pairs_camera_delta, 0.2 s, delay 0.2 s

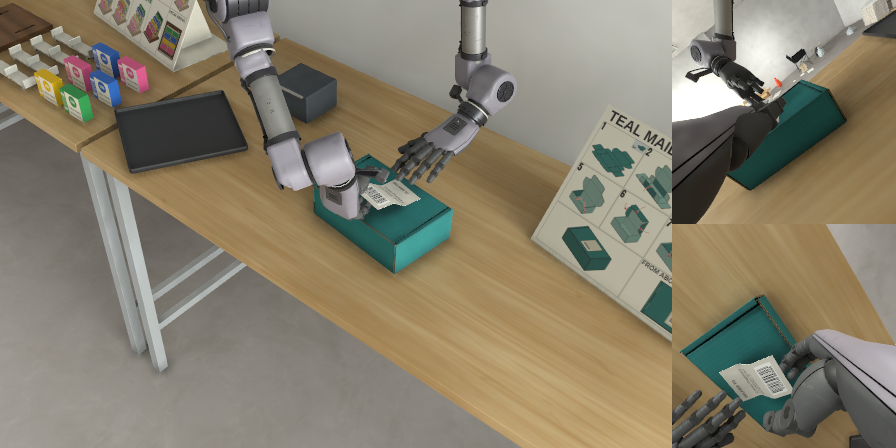R 60 -69 1516, 42 -29 86, -25 87 42, 52, tips 15 13 125, 23 80 126, 5 80 126, -11 40 66, -27 38 60. L 194 -105 1663, -21 83 51, 74 -21 64, 29, tips 56 -104 74, 30 -143 97, 5 -153 102, -20 -145 98, -44 -122 86. Base. Camera 1915, 0 -74 -67

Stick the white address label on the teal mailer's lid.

R: position x=+2 y=-7 z=-5 grip=+1 thumb thumb_x=+0 thumb_y=+0 thumb_z=+0 index index_x=+0 index_y=+0 index_z=+0 middle middle_x=+0 middle_y=+0 middle_z=+0 ring ring_x=+0 ring_y=+0 ring_z=-1 little little_x=+0 little_y=+0 little_z=+0 | L: position x=+0 y=+0 z=+0 thumb thumb_x=+0 thumb_y=+0 thumb_z=+0 index index_x=+0 index_y=+0 index_z=+0 middle middle_x=+0 middle_y=+0 middle_z=+0 ring ring_x=+0 ring_y=+0 ring_z=+0 little little_x=+0 little_y=+1 little_z=-1 | base forward=+0 left=+0 turn_left=+0.0
